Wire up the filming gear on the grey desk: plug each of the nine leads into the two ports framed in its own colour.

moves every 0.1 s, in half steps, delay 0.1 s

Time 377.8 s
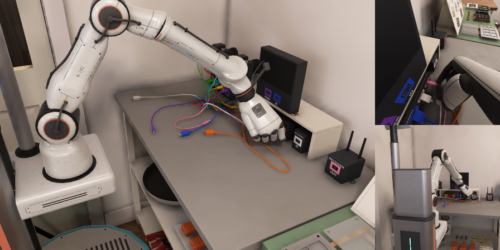C530 R575656497533584543543527414000t522557651i526577656m509564589r486561580l469559572e447545477

R517496512
R518496513500496500500
R520496514
R522496514
hold
hold
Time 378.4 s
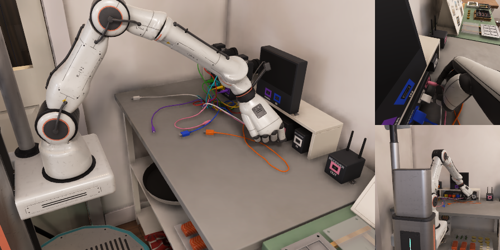C530 R575657497533584543543528414000t521557651i526577655m509564589r486561580l469559572e447546477

R521496516
R520494518
R520494520
R519492522
hold
R519490517
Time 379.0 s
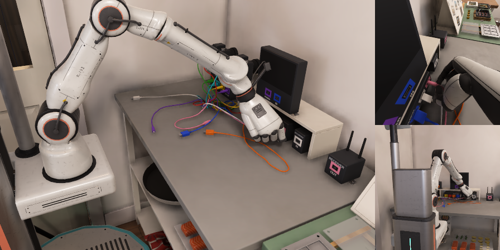C530 R575657497533584543542528414000t521558651i526577655m509564589r486561580l469559572e447546477

R519492515
R521494516
hold
hold
R512496512
R504496506
